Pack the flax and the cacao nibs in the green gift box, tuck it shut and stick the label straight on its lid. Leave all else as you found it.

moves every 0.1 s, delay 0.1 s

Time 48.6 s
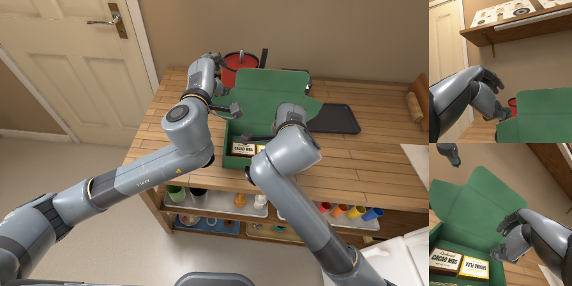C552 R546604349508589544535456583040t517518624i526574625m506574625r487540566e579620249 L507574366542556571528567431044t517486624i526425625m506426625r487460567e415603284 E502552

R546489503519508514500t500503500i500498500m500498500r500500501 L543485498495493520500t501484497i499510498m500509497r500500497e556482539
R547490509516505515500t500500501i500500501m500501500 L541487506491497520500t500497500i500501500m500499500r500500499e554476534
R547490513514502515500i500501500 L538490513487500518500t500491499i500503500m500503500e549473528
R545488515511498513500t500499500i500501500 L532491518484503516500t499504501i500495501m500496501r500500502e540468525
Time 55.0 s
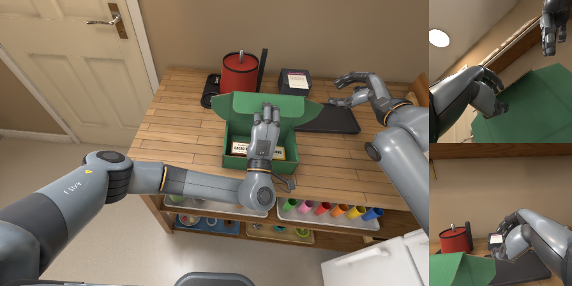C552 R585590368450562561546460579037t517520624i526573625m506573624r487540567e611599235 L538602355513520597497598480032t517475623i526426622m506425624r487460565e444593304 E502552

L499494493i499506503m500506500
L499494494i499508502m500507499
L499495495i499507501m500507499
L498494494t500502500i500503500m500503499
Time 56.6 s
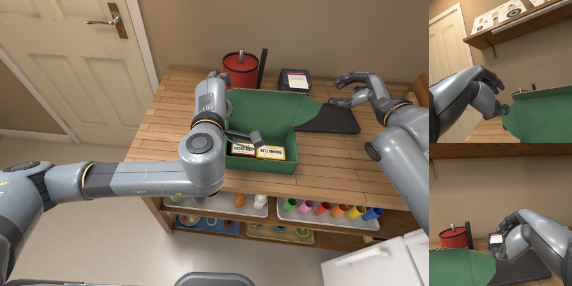C552 R585590368450562561546460579037t517520624i526573625m506573624r487540567e611599235 L506579354535562570528565429035t517479624i526427625m506427624r487460566e411590295 E502552

L475506538484507483500e471491482
L479514537485509483500e476492483
L482521534488511484500
L484525530491512486500
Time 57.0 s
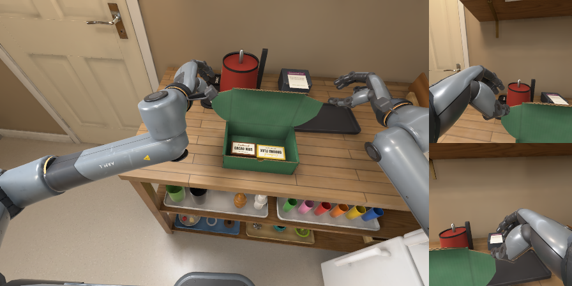C552 R585590368450562561546460579037t517520624i526573625m506573624r487540567e611599235 L497583369558564550532539413035t517479624i526427625m506427624r487460566e399586288 E502552

L488522522495511490500
L492515513498508494500
L496507506
L499503502500501500500
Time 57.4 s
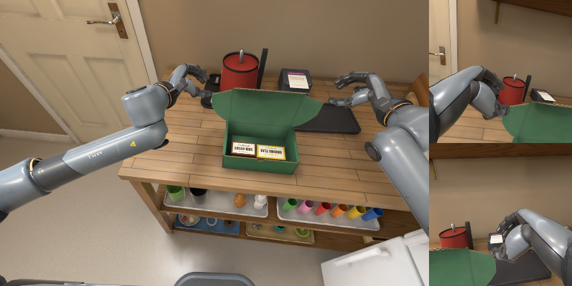C552 R585590368450562561546460579037t517520624i526573625m506573624r487540567e611599235 L494591377573559536523529407035t517479624i526427625m506427624r487460566e394585282 E502552

L500501500
hold
Rt500501500i500499500m500499500 L500501500
R498503500499499501500 L503503501500501500500
R497507500498498503500t500502500i500498500m500498500 L506506502500502500500t500499500
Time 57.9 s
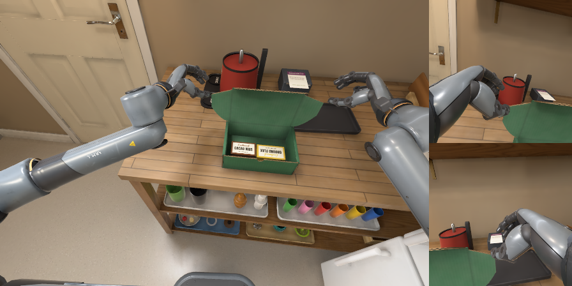C552 R585590368450562561546460579037t517520624i526573625m506573624r487540567e611599235 L493591377572559536523529407035t517479624i526427625m506427624r487460566e394585282 E502552

R494513501497496506500t500505499i500497499r500500499 L510510503500503500500t500495500i500503500m500502500
R491517502496494508500t500503500i500498500m500498500 L513514504499504500500t500498500
R488518502496495508500t500505499i500497499m500498499 L515516503499504499500t500495499i500503499
R488517502497496506500t500501500i500499500m500498500 L516516502t501488498i500506499m500506499r500500498
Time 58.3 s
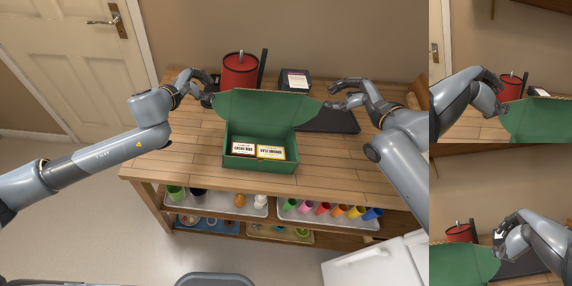C552 R582595369442560555544467583030t517524623i526570624m506571624r487540567e613597236 L497595378574559532518529406031t517476624i526429625m506429624r487460566e396587284 E502552

R487514502t500504500i500498500m500498500 L514513500500501500500t501500500i500501500m500501500r500500501e511509503
R489510501t501511498i500495499m500495499r500500497 L511510498t501494499i500504500m500503499r500500499e508506502
R491507501t500501500i500500501m500499500r500500501 L508507498t499505501i500499501m500500501r500500501e506506501
R495505500t500496501i500501501r500500501 L505505499e505505500
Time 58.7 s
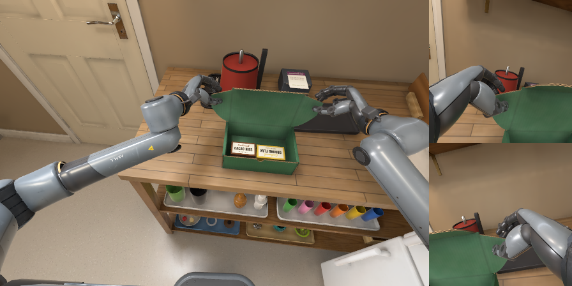C552 R576601369437558551543471586022t517529623i525567624m506568624r487540566e611599236 L503601378575559530516528405022t518471623i525433624m506432624r487460566e401591285 E502552

R498503500 Le502502500
R499501500 L501501500
hold
Rt500504500i500496500m500498501 Lt500497500i500504500m500503500
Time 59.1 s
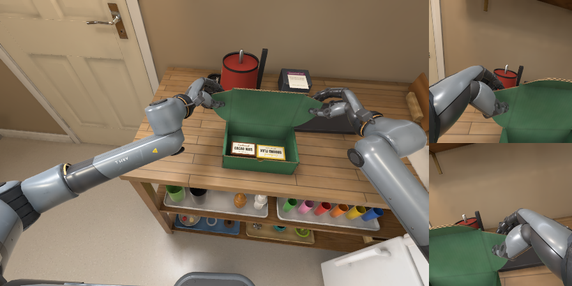C552 R575603369437559551543471586026t517526624i525568625m506568624r487540566e610600237 L505603378575559530516528405025t517474623i525432625m506432625r487460566e402593285 E502552

Rt500506500i499494500m500496501 Lt500495500i499506500m500505500
Ri499493500m500495500 Li499506500m500506500
Rt500505500i499493500m500494500 Lt500496500i499507500m500506500
Rt500505500i499493500m500494500 Lt500496500i499507499m500506499
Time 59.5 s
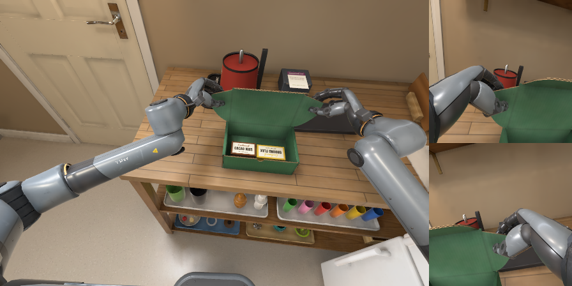C552 R575602369437559551543471586016t517531624i525563625m506564625r487540566e610600237 L505603378575559530516528405017t517470623i525437625m506437625r487460566e402593285 E502552

Rt500505500i499493500m500495500 Lt500496500i499507499m500506499
Rt500505500i500496500m500494500 Lt500496500i499506500m500505500
Rt499505500i500499499m500494500 Lt500501500i500504500m500504500
Rt499505500m500494500 Li500503500m500504500
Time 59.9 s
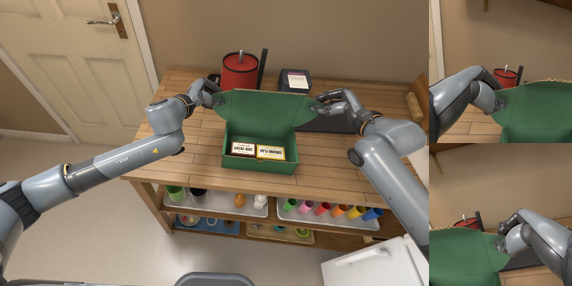C552 R575602369437559551543471586004t517536624i524556626m506557625r487540566e610600237 L505602378575559530516528405005t517466624i524446625m506444624r487460566e402593285 E502552

Rt500506498i499494498m500498498 Lt501494499i500503499m500502499
Rt502516493i499488496m500493495r500500498 Lt502482495i499508497m500505497r500500498
R500500500t504525488i499483494m500488492r500500497 Lt503473489i499513494m500509494r500500497
Rt504527487i499484493m500488493r500500497 Lt503473488i499514493m500510494r500500497
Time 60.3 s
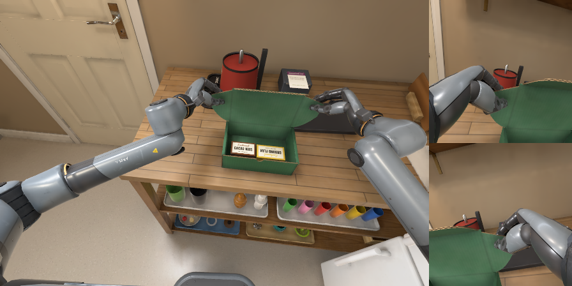C552 R575602369437559551543471586000t517539624i524554625m506555625r487540566e610600237 L505603378575559530516528405000t517465623i524448625m506448624r487460566e402593285 E502552

R500500499500502500500i499484493m500488493r500500497 L499499499500497500500i499515493m500511494r500500497
R500500498500506500500r500500497 L499500497500494500500r500500497
R500500495500510500500r500500497 L500500495501490500500r500500497
R499500494500514500500r500500497 L501500494501486500500i499516493r500500497
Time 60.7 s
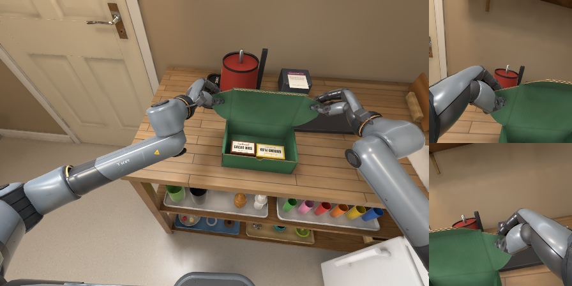C552 R575602369439558553546472584000t517540623i524553625m506554624r487540562e607603236 L505603378574559533520528406000t517462623i524448624m506448623r487460562e403594284 E502552

R498500493500517500500 L501500493500483500500e518518495
R498500494500518500500r500501498 L502500492500482500500r500499498
R497500494500518500500 L502501492500482500500
R497500494500517501500 L503501493500483500500
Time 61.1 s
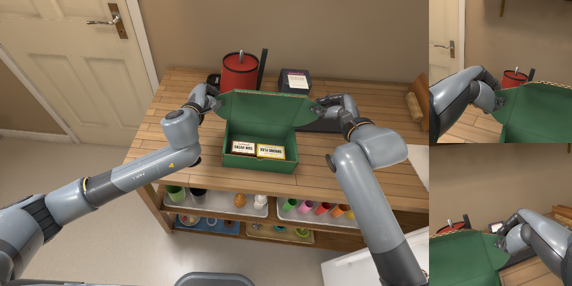C552 R574603367452559566564472571000t516540623i524553625m506555624r487541559e589616235 L505602375564558550542528413000t516463623i524449624m506448624r487460559e411602282 E502552

R496499494499516502500t505526488i499485494m500486492r500501498 L504500493499483500500i499514493m500512493r500499499
R496499495497515503500e468509507 L504500493498484499500e526509504
R495499495494513505500e485504510 L505499494494487497500
R494499496492510508500e499500513 L505499494491489495500r500499499
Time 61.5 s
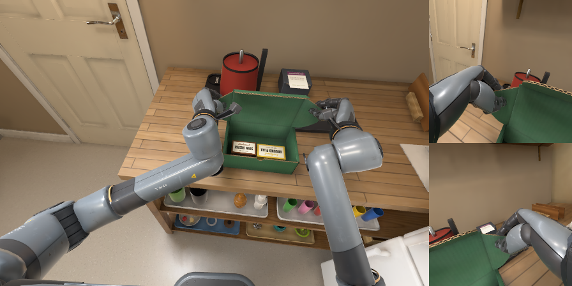C552 R573602365468559574580476555000t516540623i524553625m506556625r487542557e572622236 L506603373551559563562526426000t516463623i524449624m506447624r487458557e422608282 E502552

R494499497492507511500e500500515 L506499494489492492500
R494500497492505512500e502500516 L507499494488494490500
R493500497492504513500e505499515 L507499495488495489500
R492500498493504512500t507526488r500501500e501498514 L507499495490495489500
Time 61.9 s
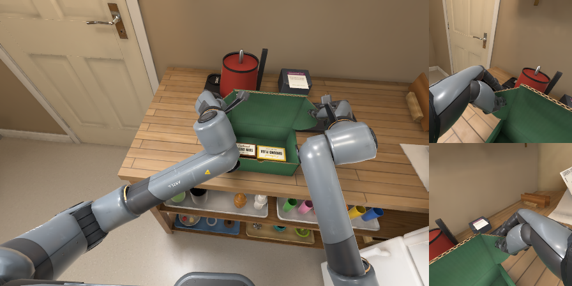C552 R571602363468563571589494546000t516540623i524552625m506555624r487542556e572622241 L507602371549563560573507432000t516462622i524449624m506448623r486457557e431610283 E502552

R494500499495503509500 L507499496493497492500
R495500500497501506500 L505500498495498494500
R496500501499500504500 L504500499
R497500501m500488494
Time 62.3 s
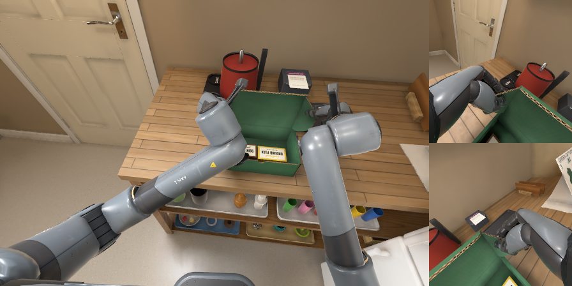C552 R569602362463564568591509541000t516539623i524552625m506554623r486543556e571622245 L508603369553564556577491437000t516462623i524449624m506448623r486457556e436612282 E502552

Lt505475489i499514494
hold
Rt506525489i499487494m500490495 Lt505477491i499512495m500509496
R497500501499500502500t505522491i499489495m500491496e504499502 L504500500499500497500t504480493i499510496m500508497
R496501501499500505500t505519492i499490496m500492497e507498503 L505500500498499495500t504482493i499509496m500507497
R494501501499501509500t505518493i499491496m500493497e507499503 L506500500497498492500t504484494i499508496
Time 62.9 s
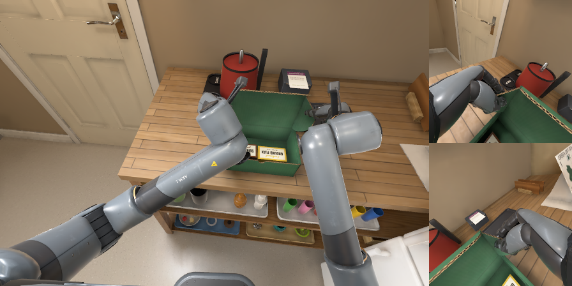C552 R569602362463563568591511540000t517539623i524553625m506554623r486543556e571622246 L509603369553563556578488439000t516463623i524449624m506448623r486457556e437612282 E502552

R493502501499502512500t504516494i499491497m500495498e501500504 L508500499496496489500t503485495m500506498e506501500
R491502501499503515500t504516494i499492497e499500502 L509500498496495486500t503486495i499508497m500505498e502499502
R490503500500504516500t504516494e499500499 L509501497496495484500m500504498e498499501
R490504498501504516500t504515494e496501494 L510502495497496483500t503487495i499508497e500503494
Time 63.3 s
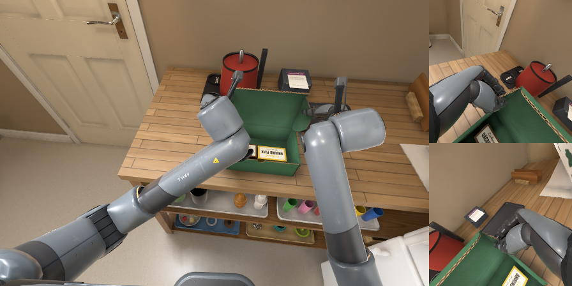C552 R567602362456558569590526535000t517538624i524553625m506555624r486543556e572622247 L510602369558559557579474445000t517464623i524448624m506447624r486457556e439612282 E502552

R489505496502503515500i499492497m500493498e497502489 L511504492499498484500t502488496i499508497e502508487
R489508492503501513500e503501482 L511506488500500486500e500510483
R490510489503499511500t503517495i499493498e501501476 L510509485500501488500e496510481
R491513487503497509500e496501472 L509512483500502491500t504488497i499508497
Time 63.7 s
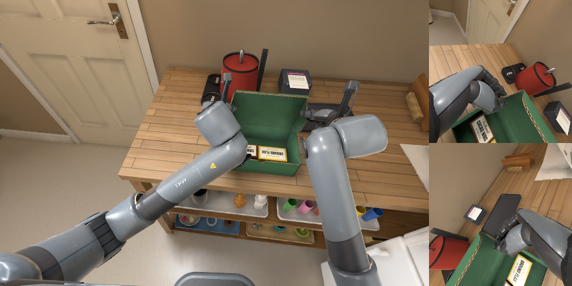C552 R566603359452547574586542529006t518534624i524554625m506559625r486543556e572622242 L511603366564547560577458451004t516464623i524447625m506440626r486457556e439615278 E502552

R492516486502496508500e494500470 L508516481500504493500t503486496
R493519485502496507500i499493498m500488495e494499469 L507519481500505493500
R493521486502496506500m500487494e495497469 L507521482500506493500
R493522488501495505500 L506523483499506494500
